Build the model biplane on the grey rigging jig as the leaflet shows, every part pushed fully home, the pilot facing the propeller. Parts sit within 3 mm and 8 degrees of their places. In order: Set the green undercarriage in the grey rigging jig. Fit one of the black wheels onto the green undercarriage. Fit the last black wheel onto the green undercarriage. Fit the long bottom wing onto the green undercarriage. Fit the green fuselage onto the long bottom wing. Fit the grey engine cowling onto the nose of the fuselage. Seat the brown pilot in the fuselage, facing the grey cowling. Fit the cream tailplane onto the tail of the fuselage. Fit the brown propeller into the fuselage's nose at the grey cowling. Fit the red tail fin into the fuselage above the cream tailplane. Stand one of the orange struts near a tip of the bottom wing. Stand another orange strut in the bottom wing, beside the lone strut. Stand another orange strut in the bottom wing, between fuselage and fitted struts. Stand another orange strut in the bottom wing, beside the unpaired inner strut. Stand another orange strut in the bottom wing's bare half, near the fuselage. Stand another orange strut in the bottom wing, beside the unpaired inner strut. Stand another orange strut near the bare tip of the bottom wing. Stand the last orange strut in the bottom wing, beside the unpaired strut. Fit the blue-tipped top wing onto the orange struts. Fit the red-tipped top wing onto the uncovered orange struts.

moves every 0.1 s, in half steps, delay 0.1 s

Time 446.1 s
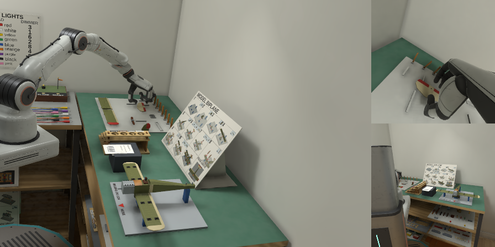C522 R466691765507600505597493521026t523534655i523599656m509562605r486557594l470556584e393592661

R497520497500502492500
R499524499500502494500
R499524496
R500516497
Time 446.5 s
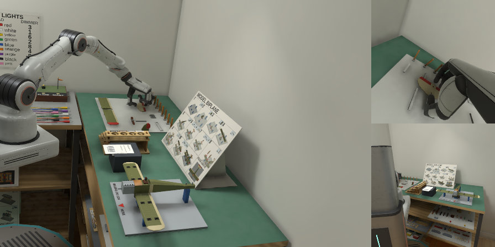C522 R466697765511599504597489521026t523533655i523599656m509562605r486557594l470556584e393595662

R500506497
hold
Rt501504500i501497500
Rt501506500i501495500
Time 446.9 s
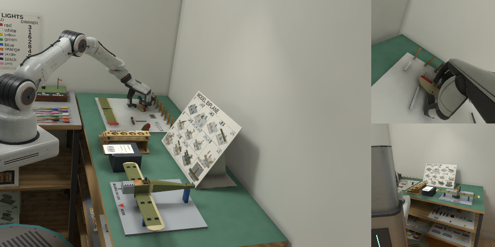C522 R466697765511599504597489521024t523534655i524598656m509562605r486557594l470556584e393595663

hold
Rt500500499i500499500
Rt500502499i500497499m500500498r500500498l501500499
Ri500497498m500500496r500500496l501501497
Rt500504499i500496498m500500495r500500496l501500496
Rm500500496r500500496l500500496
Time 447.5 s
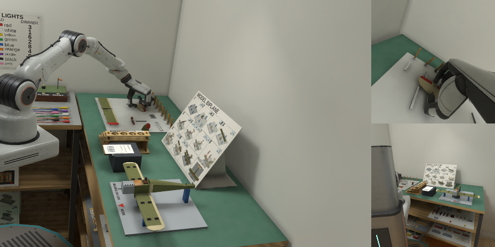C522 R466697765511599504597489521021t524537654i524596656m509562602r486557591l470556582e393595663

Rm500500496r500501497l500501497
Rr500501497
hold
hold
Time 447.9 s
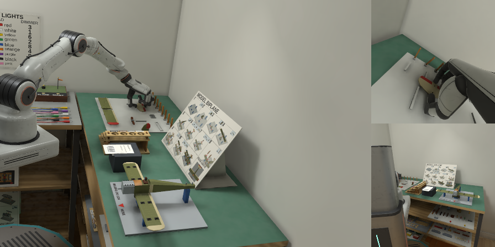C522 R466697765511599504597489521021t524537654i524596656m509562597r486558587l470557578e393595663

R500496497
R500494497
R501492499
R501490499t501505499i501496499m500501498r500501499l500500499
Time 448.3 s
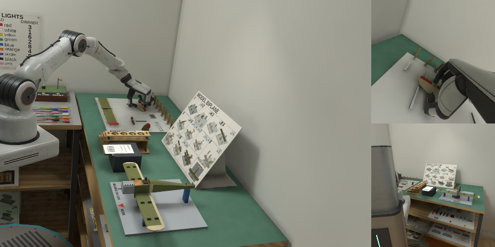C522 R466697765511599504597489521021t524537654i524596656m509562597r486558586l470557578e393595663

R500486497i501495499m500501497r500501498l500501498
R500486497t501506499i501494499m500501497r500501497l500501498
R499490499
Rt500508498i501493498m500500497r499501497l501501498
